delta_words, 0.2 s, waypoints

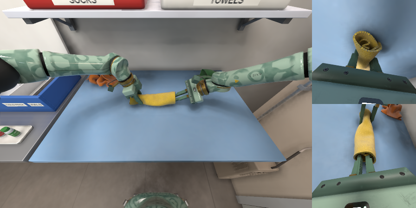R 100 389 367, -79 60 14, -18 -43 88, 11. L -81 408 372, 35 94 0, 1 0 100, 30. Base. Head 0 50. Camera 1229, 0 77 64, 100 0 0

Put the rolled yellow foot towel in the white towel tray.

R right 20 up 7 near 3 tipaway 0 L down 1 tipaway 0 close 2
